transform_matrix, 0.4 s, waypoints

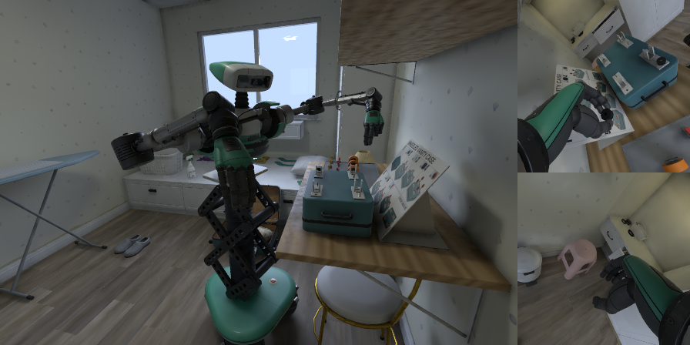R 423 -490 1116, 1 1 -100, 82 -57 0, 42, tips 15 18 125, 21 75 125, 4 76 125, -12 76 122, -28 78 109. L 505 292 1111, 0 -1 -100, -27 96 -1, 18, tips 15 -28 124, 24 -62 125, 6 -60 125, -10 -43 56, -22 -42 51. Base. Camera 753 -880 1336, -56 77 -30, 81 58 -4
right matrix: 0.570 0.821 0.008 0.423 0.821 -0.570 0.007 -0.490 0.011 0.002 -1.000 1.116; gripper: 0.042; thumb: 0.015 0.018 0.125; index: 0.021 0.075 0.125; middle: 0.004 0.076 0.125; ring: -0.012 0.076 0.122; little: -0.028 0.078 0.109
left matrix: -0.962 -0.274 -0.004 0.505 -0.274 0.962 -0.009 0.292 0.006 -0.007 -1.000 1.111; gripper: 0.018; thumb: 0.015 -0.028 0.124; index: 0.024 -0.062 0.125; middle: 0.006 -0.060 0.125; ring: -0.010 -0.043 0.056; little: -0.022 -0.042 0.051
base: 0.000 0.000 0.000

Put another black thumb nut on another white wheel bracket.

right matrix: 0.570 0.822 0.008 0.423 0.821 -0.570 0.008 -0.490 0.011 0.002 -1.000 1.116; thumb: 0.015 0.019 0.124
left matrix: -0.967 -0.253 -0.006 0.507 -0.253 0.967 -0.022 0.194 0.011 -0.020 -1.000 1.096; gripper: 0.002; thumb: 0.017 -0.041 0.121; index: 0.023 -0.054 0.123; middle: 0.006 -0.055 0.123; little: -0.021 -0.041 0.052
